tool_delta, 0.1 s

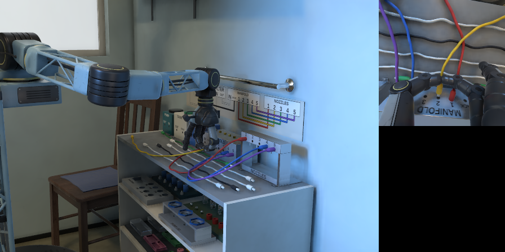R 62 449 1654, 0 100 0, -54 0 84, 0, tips 0 -11 158, 30 94 176, 0 6 160, -30 94 177. Camera 491, 0 21 98, 100 0 0

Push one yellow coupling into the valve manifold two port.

R495500500t500509495i500500500m500486491r500500500
